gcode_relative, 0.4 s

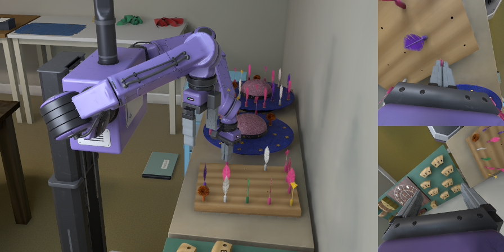R 403 -332 439, 0 0 -100, 39 92 0, 94. L 432 166 77, 0 0 -100, -78 62 0, 6. Base. Camera 547 -1324 965, -15 88 -45, 98 17 0

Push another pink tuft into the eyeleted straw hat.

T2 G91 G1 X-7.1 Y54.4 Z46.2 A0.0 B-0.1 C-0.8 S0.0
